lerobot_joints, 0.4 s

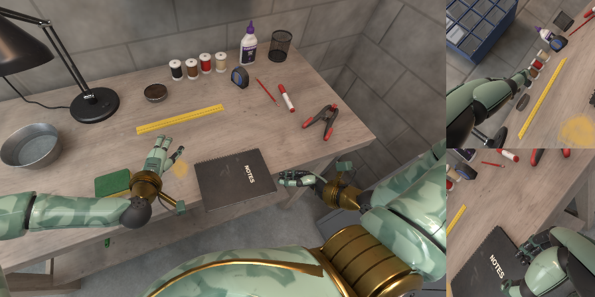R joints 150 58 -51 136 -80 47 95, 284 -252 69, 49 83 -28, 50 -52 -69, 33, tips 13 16 104, 18 63 105, 3 62 105. L joints 97 25 55 125 4 73 -72, 433 24 88, 47 -7 -88, -81 36 -47, 12, tips 58 -73 73, 25 -95 100, 4 -101 105. Torso joints 741. Camera 121 -27 588, 50 -18 -85, -35 -94 0
{"right_j1.pos": 150.0, "right_j2.pos": 57.5, "right_j3.pos": -50.6, "right_j4.pos": 135.9, "right_j5.pos": -79.6, "right_j6.pos": 46.9, "right_j7.pos": 95.2, "right_grip.pos": 41, "right_thumb_x.pos": 12.9, "right_thumb_y.pos": 16.4, "right_thumb_z.pos": 104.0, "right_index_x.pos": 17.8, "right_index_y.pos": 62.7, "right_index_z.pos": 104.9, "right_middle_x.pos": 3.2, "right_middle_y.pos": 62.1, "right_middle_z.pos": 105.0, "left_j1.pos": 96.5, "left_j2.pos": 25.4, "left_j3.pos": 54.7, "left_j4.pos": 124.6, "left_j5.pos": 4.3, "left_j6.pos": 72.8, "left_j7.pos": -71.6, "left_grip.pos": 15, "left_thumb_x.pos": 57.6, "left_thumb_y.pos": -73.4, "left_thumb_z.pos": 72.9, "left_index_x.pos": 24.7, "left_index_y.pos": -94.8, "left_index_z.pos": 99.6, "left_middle_x.pos": 4.5, "left_middle_y.pos": -101.1, "left_middle_z.pos": 105.5, "t1.pos": 741.3}

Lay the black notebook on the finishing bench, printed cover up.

{"right_j1.pos": 147.0, "right_j2.pos": 63.3, "right_j3.pos": -55.3, "right_j4.pos": 136.0, "right_j5.pos": -85.5, "right_j6.pos": 49.2, "right_j7.pos": 108.4, "right_grip.pos": 42, "right_thumb_x.pos": 13.0, "right_thumb_y.pos": 16.1, "right_thumb_z.pos": 104.0, "right_index_x.pos": 17.8, "right_index_y.pos": 62.7, "right_index_z.pos": 104.9, "right_middle_x.pos": 3.2, "right_middle_y.pos": 61.4, "right_middle_z.pos": 105.1, "left_j1.pos": 96.5, "left_j2.pos": 25.4, "left_j3.pos": 54.7, "left_j4.pos": 124.5, "left_j5.pos": 4.3, "left_j6.pos": 72.7, "left_j7.pos": -71.6, "left_grip.pos": 15, "left_thumb_x.pos": 58.2, "left_thumb_y.pos": -74.0, "left_thumb_z.pos": 72.4, "left_index_x.pos": 24.7, "left_index_y.pos": -94.4, "left_index_z.pos": 99.5, "left_middle_x.pos": 4.3, "left_middle_y.pos": -101.0, "left_middle_z.pos": 105.6, "t1.pos": 741.4}
